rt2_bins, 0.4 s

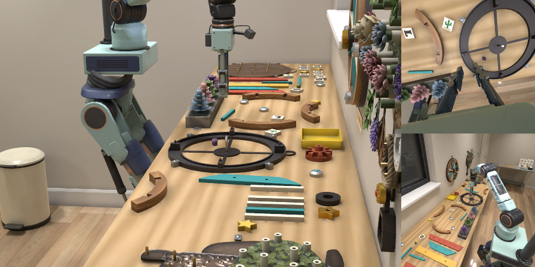R 431 -468 955, -1 1 -100, 2 -100 -1, 30. Base. Camera 631 -2286 1368, -14 95 -29, 99 14 -3

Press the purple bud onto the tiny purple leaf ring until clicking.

0 116 83 79 128 129 130 199 128 128 128
